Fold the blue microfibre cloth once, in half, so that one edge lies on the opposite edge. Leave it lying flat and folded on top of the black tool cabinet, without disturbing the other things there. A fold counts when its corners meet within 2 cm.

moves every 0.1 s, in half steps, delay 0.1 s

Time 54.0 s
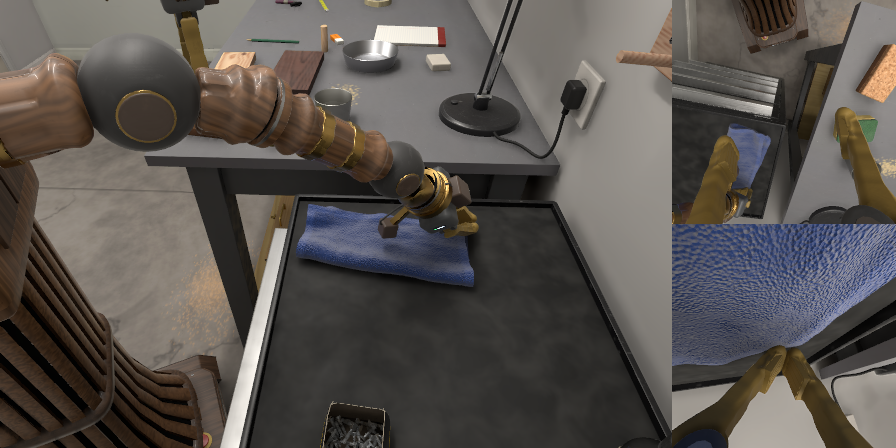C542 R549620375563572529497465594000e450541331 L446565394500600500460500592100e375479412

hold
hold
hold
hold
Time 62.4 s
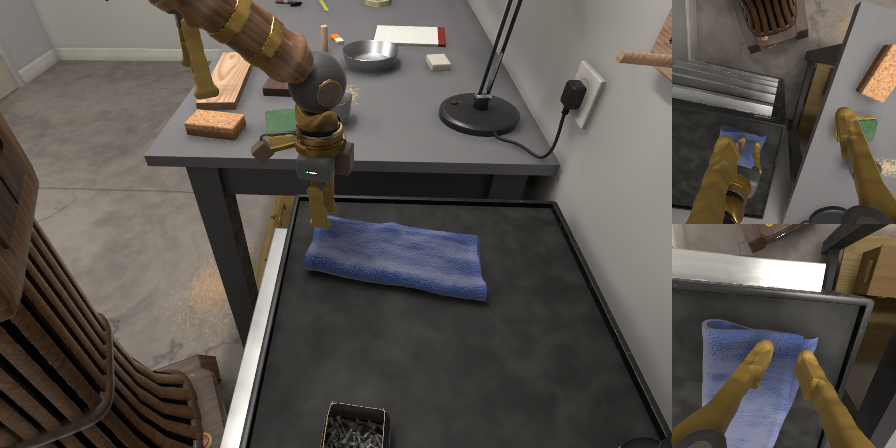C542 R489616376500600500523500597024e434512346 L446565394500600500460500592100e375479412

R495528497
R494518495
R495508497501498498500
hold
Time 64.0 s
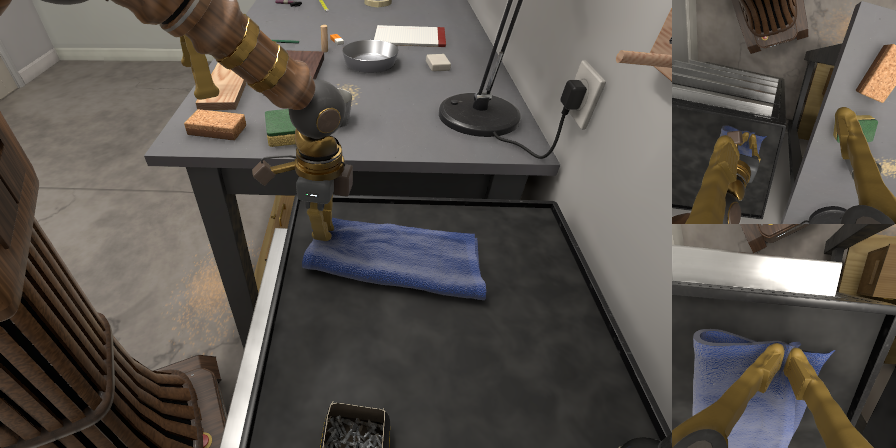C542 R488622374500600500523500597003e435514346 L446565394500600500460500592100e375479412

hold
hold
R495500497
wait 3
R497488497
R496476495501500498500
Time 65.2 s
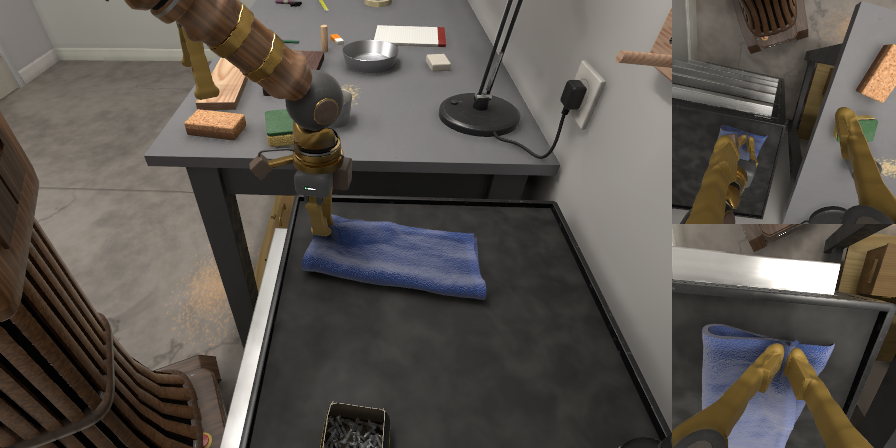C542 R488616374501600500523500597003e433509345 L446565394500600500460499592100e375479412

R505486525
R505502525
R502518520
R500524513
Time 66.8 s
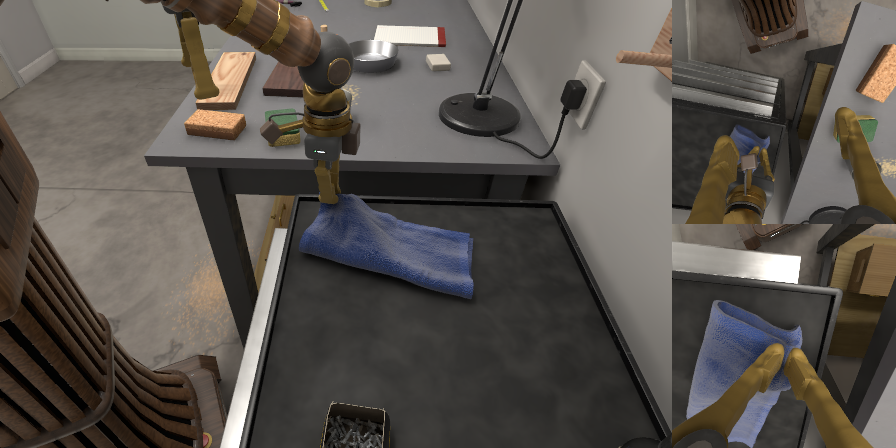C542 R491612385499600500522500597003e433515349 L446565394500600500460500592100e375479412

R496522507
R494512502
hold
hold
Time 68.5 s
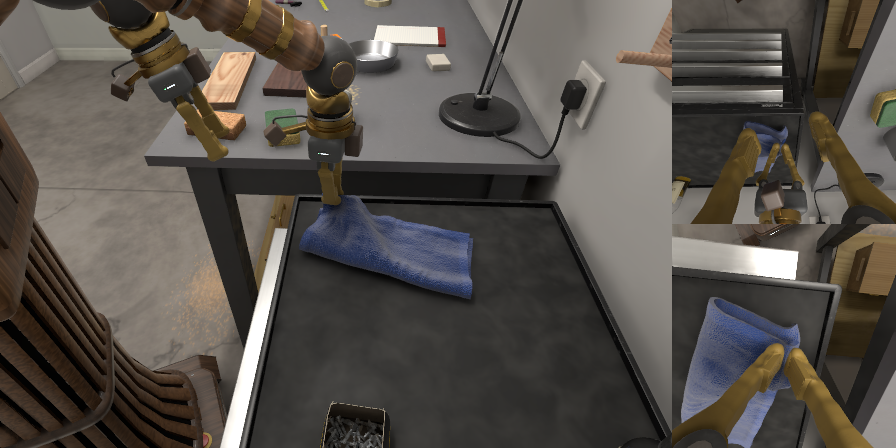C542 R492612385500600500522500597003e433516349 L449588390534594500482507598053e377480405

Le540534584
Le542540592
Le543548598
L498498499500500500483e543558602
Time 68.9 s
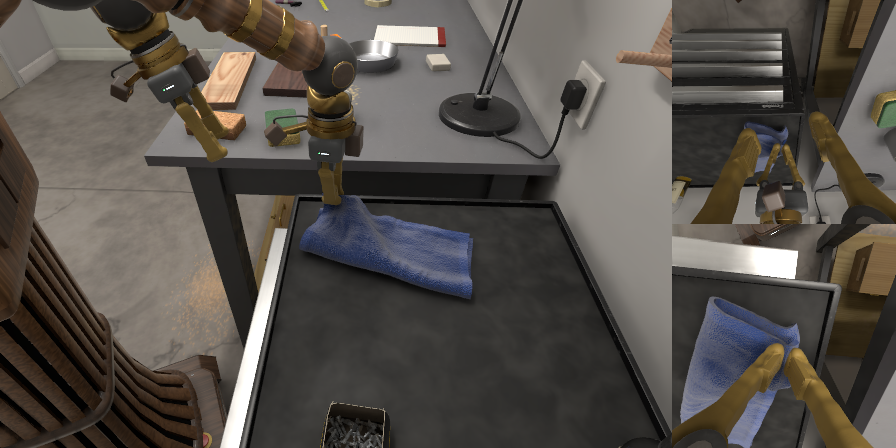C542 R492612385500600500522500597003e433516349 L449588390534594500482507598053e380483416

R494496495 L507516494501506489500e545556568
R494492495 L519544486503514476471e548548507
R496488493 L525566478503520468500e549540448
R495488491 L524570476503522468500e553548447
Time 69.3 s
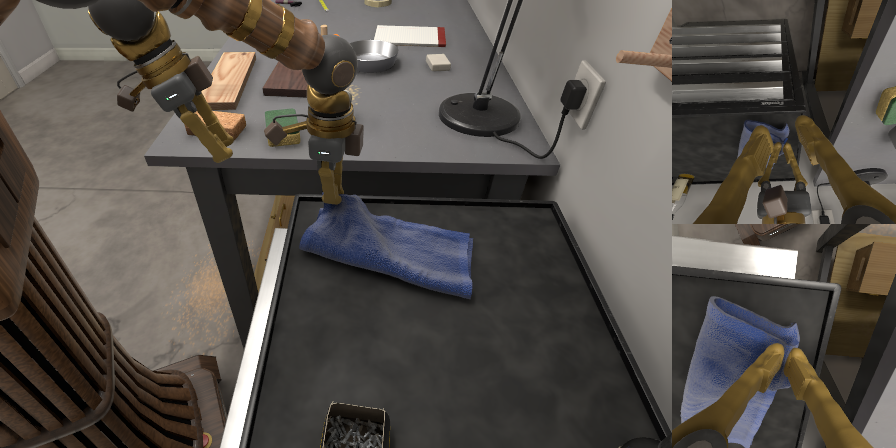C542 R492611385500600500522500597003e433516349 L452594389543590499488507599019e385487418

R495490491 L528562475502522470487e561572503
R496490495 L539560478502522466500
R499490496 L553562476501522462490
R498488492500502500500 L565558472503524460500
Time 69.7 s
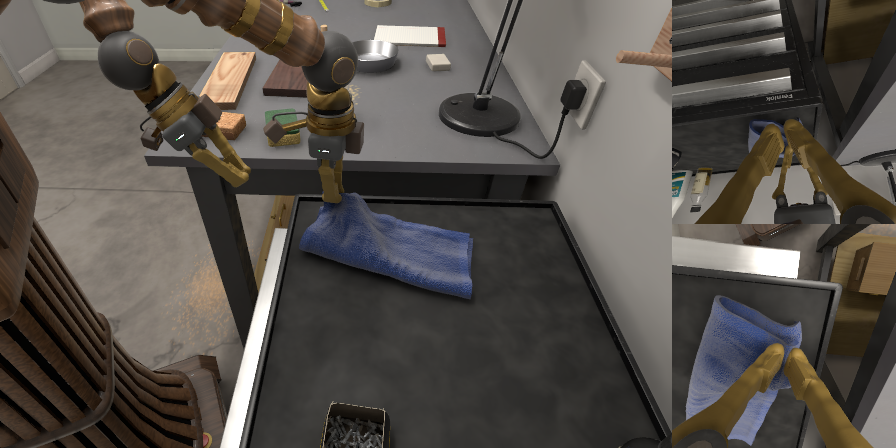C542 R492610385500600500522500597003e433515348 L459605385559581494502507600000e394499422

R497488488 L569552471503524460500
R495488491 L566540476503522462500
R496490493 L561530482502520466500
R498492494 L554520484504516472500
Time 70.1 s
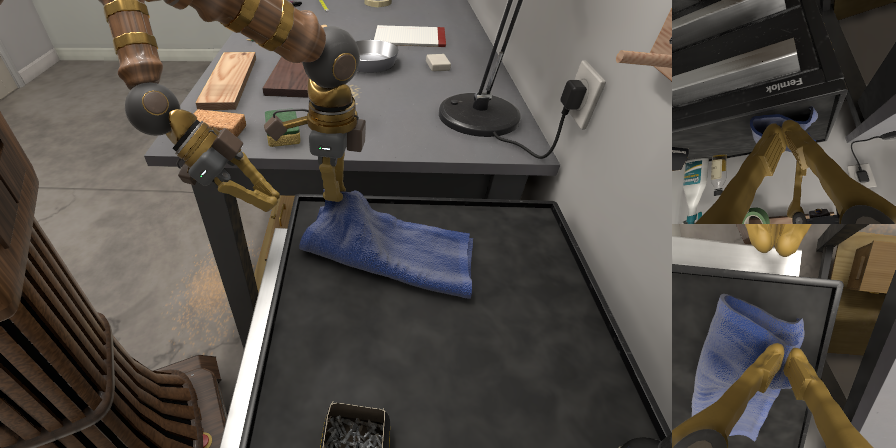C542 R493609383500600500523500597003e433513348 L471612380573566486515504599000e402518430

R498494492 L544512487504514478500
R496494495 L530508489503510482500
L521504492e507558523
L509502495500504494500e504552526
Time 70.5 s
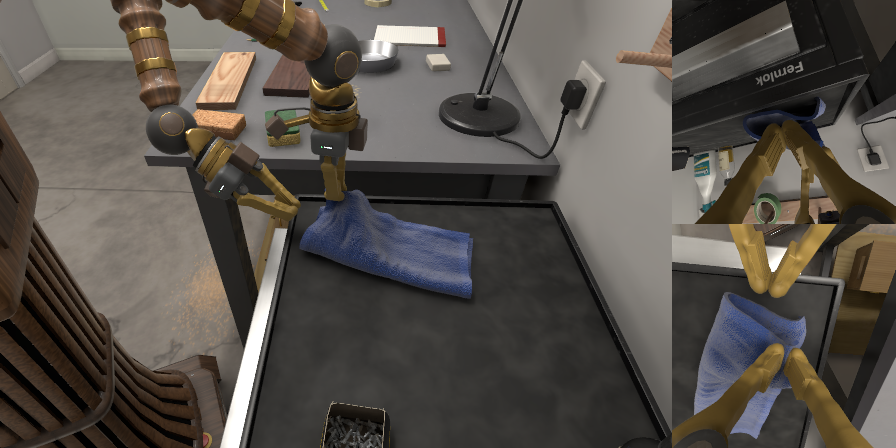C542 R493608383500600500523500597003e433513347 L478614379579558482522500598000e404526432

hold
L500498500
L498498499
hold
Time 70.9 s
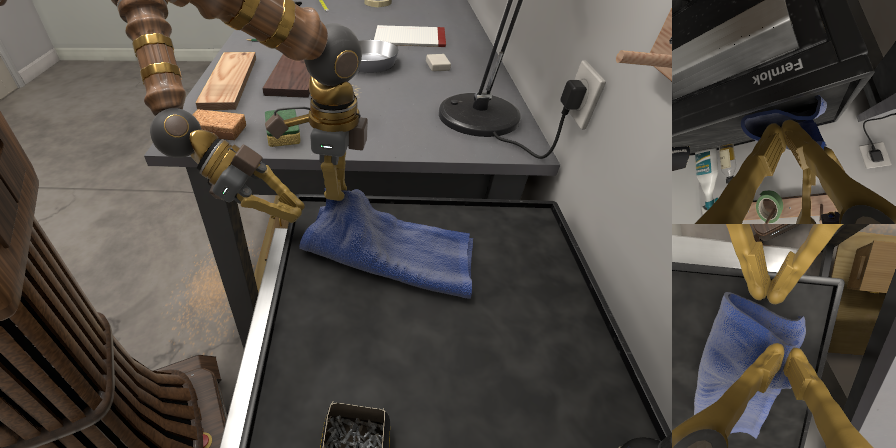C542 R493608383500600500523500597003e433513347 L479614379580557481523500597000e404530434

hold
hold
hold
L493498498
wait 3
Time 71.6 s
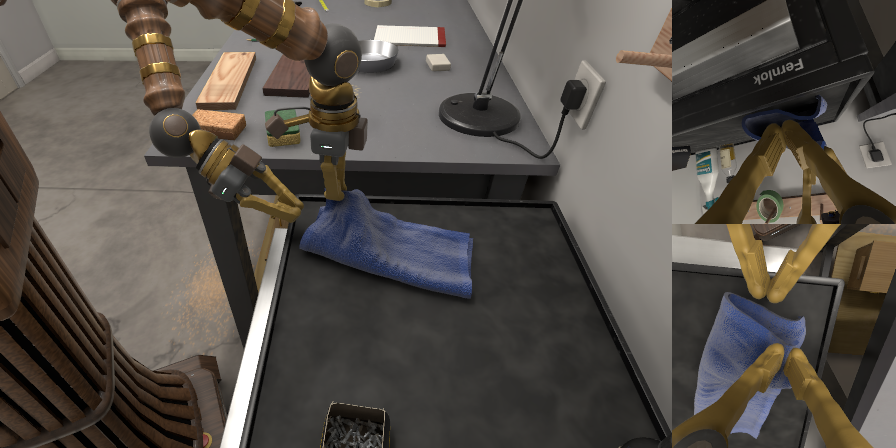C542 R493608383500600500523500597003e433513347 L478614378580557481523500597000e404529434

L515502494
L533506490
L546514486
L546518486
L536522489
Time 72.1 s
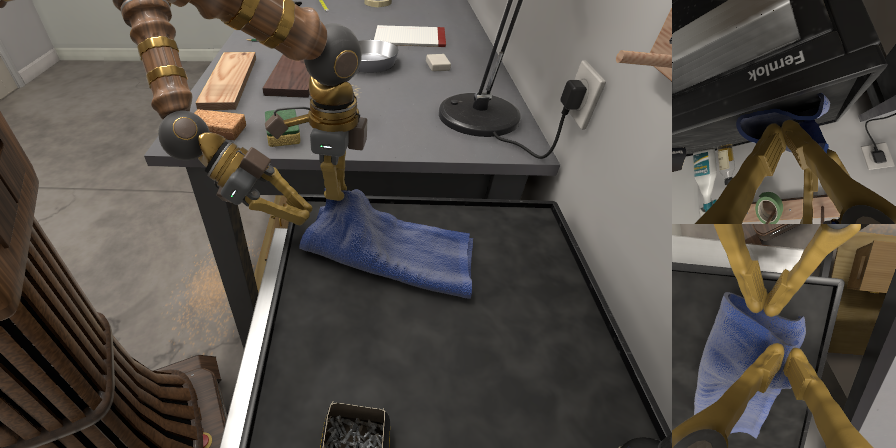C542 R493608383500600500523500597003e433513347 L484616377580558481523500597000e405532431

L527520492
L513518496
L505514496
hold
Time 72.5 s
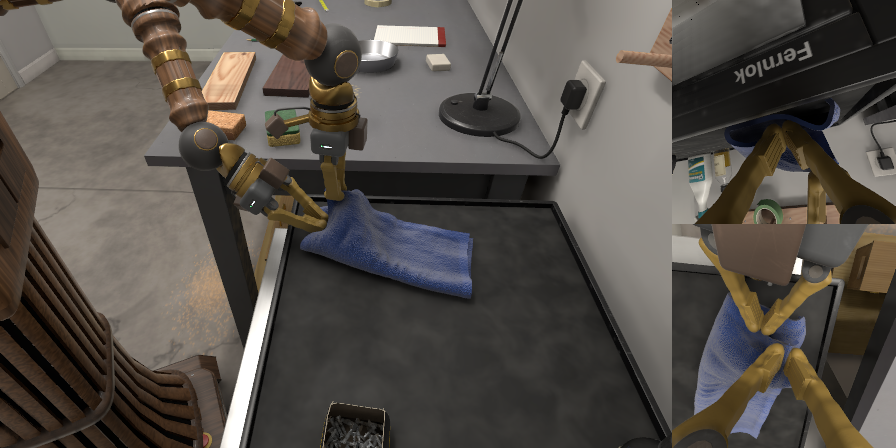C542 R493608383500600500523500597003e433513347 L489619376580558481523500597000e406536428

hold
hold
hold
L496502499
L498504499499498498500
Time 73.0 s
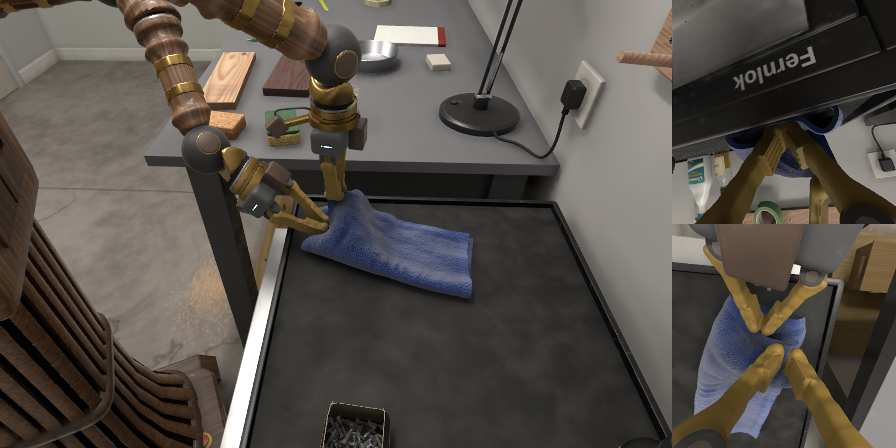C542 R493608383500600500523500597003e433513347 L489620376580557481523500597000e406537428

L496504493
L496502487
L496502478
L496502472
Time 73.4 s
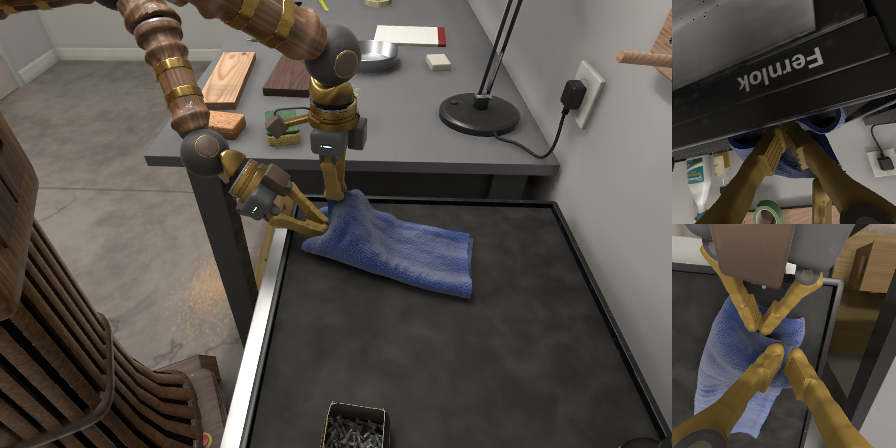C542 R493608383500600500523500597003e433513347 L489621374580557482522500598000e407538427

L495502468
L494502466
L493502471
L495502475e504510472
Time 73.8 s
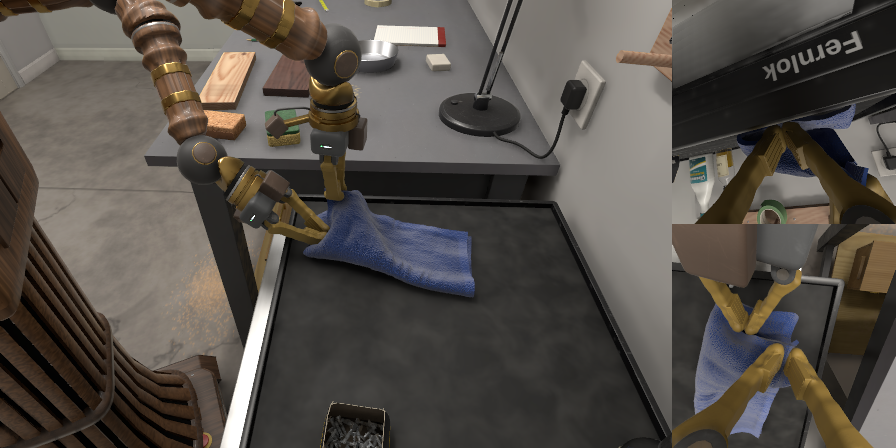C542 R493608383500600500523500597003e433513347 L489621369580557482522500598000e408539423

Le504512478
hold
hold
hold
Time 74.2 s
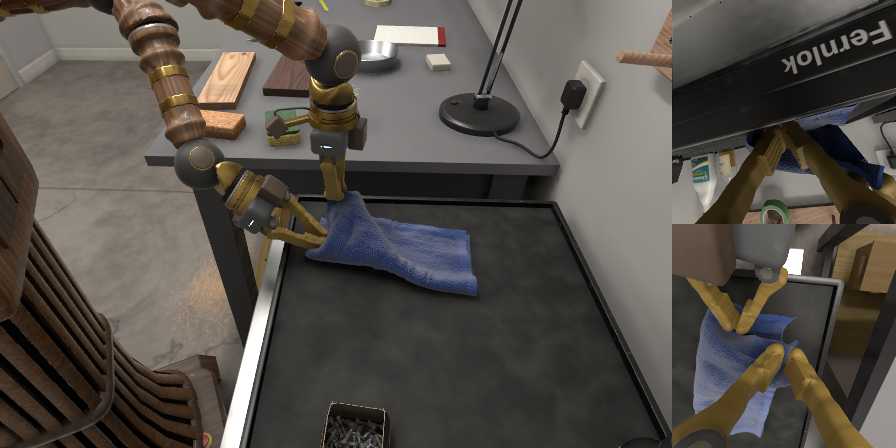C542 R493608383500600500523500597003e433513347 L489621368580557482522500598000e408538421

hold
R493498490 L501504496501502502500
R491498484 L503504495501502504500e501524498
R491500478 L507504496e501530502
R491502478 L506504500e501532504
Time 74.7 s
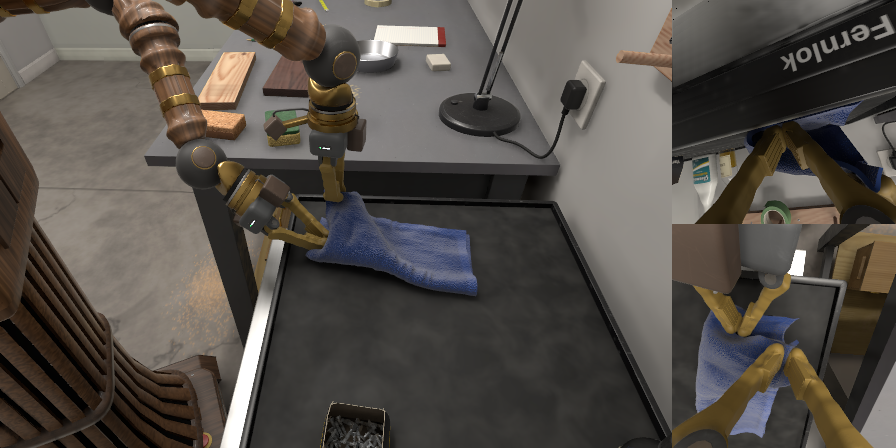C542 R493608381500600500523500597003e433512346 L490621367580558481523500597000e408539421

R492502481 L502498501e501526504
R492502486 L494494502e501514502
R493500490 L480488504
R492502494 L465482508
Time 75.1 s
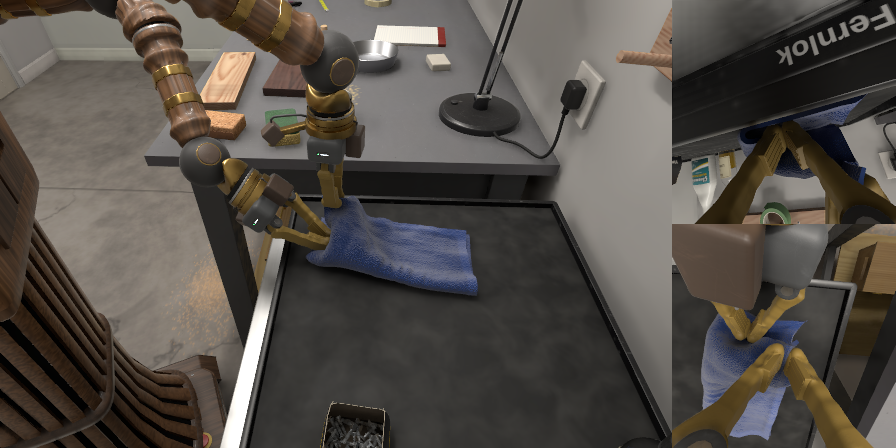C542 R492609379500600500523500597003e433511346 L490620368579558481523500597000e408539423

R491504498 L447476511
R490508501 L436470515
R490514501 L427464515
R488520501 L424462516
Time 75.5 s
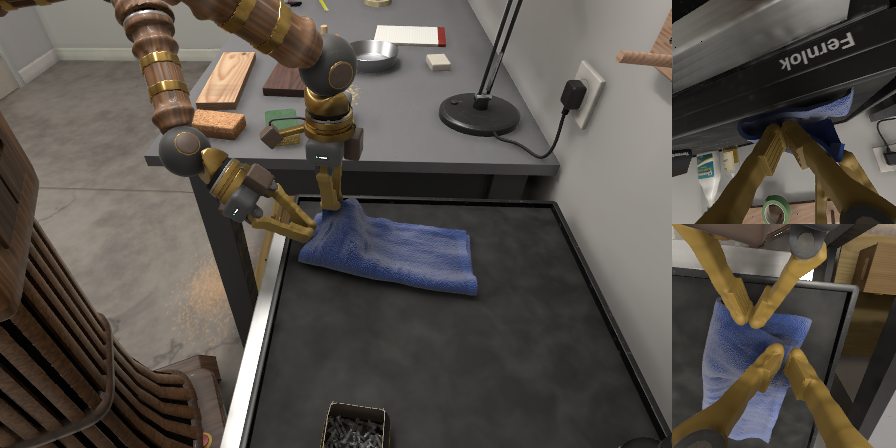C542 R492610379500600500523500597003e433511346 L481615370579558481523500597000e406534429

R488524501 L429462515
R488524501 L437466514
R492522500 L455474509
R491516498 L468482505
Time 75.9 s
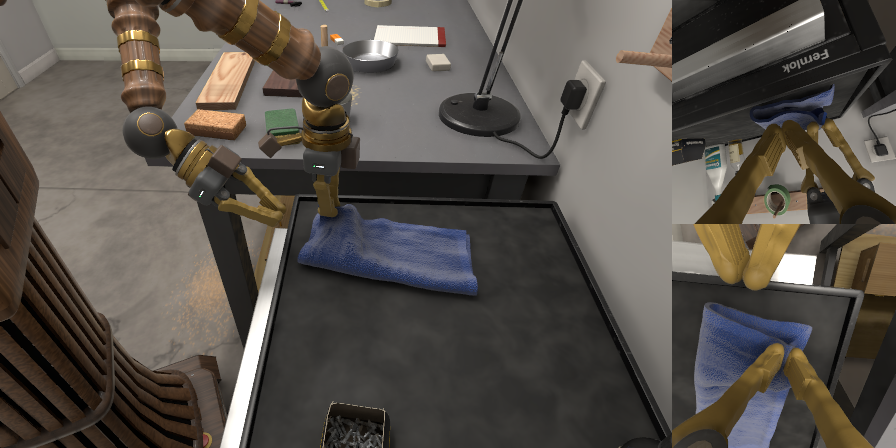C542 R490614380500600500523500597003e434513347 L470610373579558481523500597000e403528435

R493510498 L482490501
hold
hold
hold
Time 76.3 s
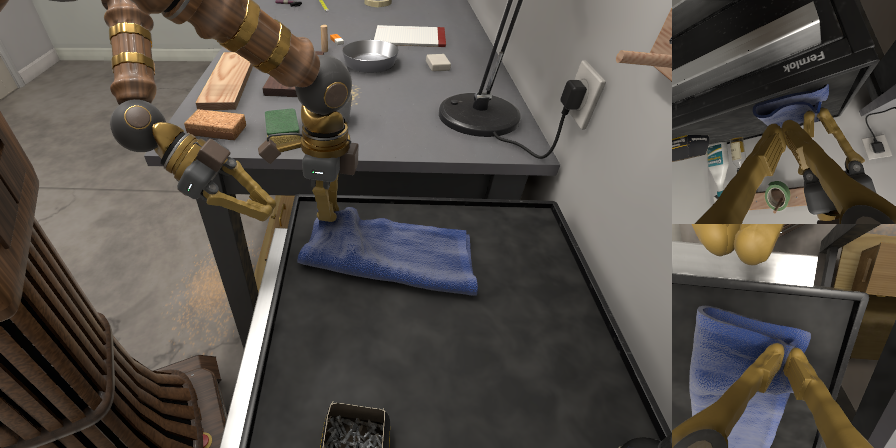C542 R490616380500600500523500597003e434514347 L468609373579558481523500597000e402527436

R497504503499498498500
R497512509
R497522509
R499524504
R503524497
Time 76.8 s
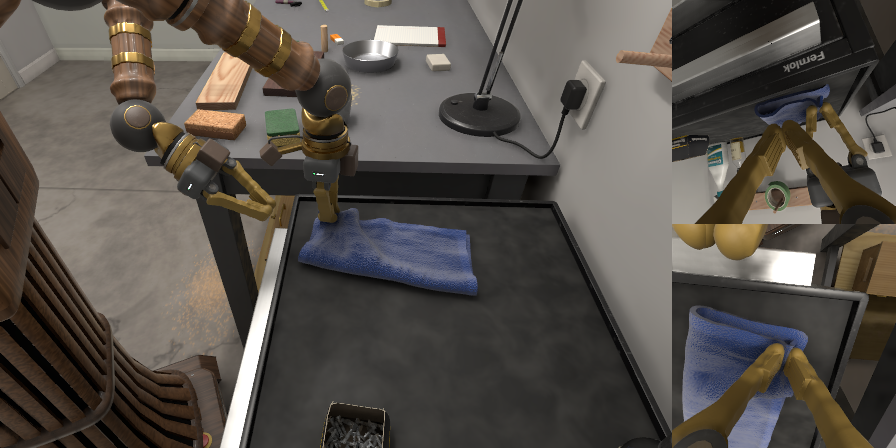C542 R490619381500600499522501597003e434517348 L468609373579558481523500597000e402527436

R510516493
R513510488
R515502487
R511494488
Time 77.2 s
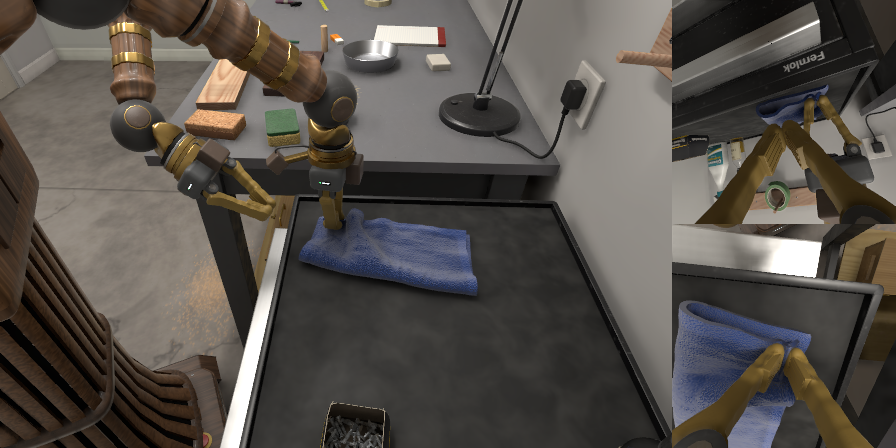C542 R493621380500600500522500597003e436520348 L468609373579558481523500597000e402527436

R503488491
R493478496
R483472499
R476474503
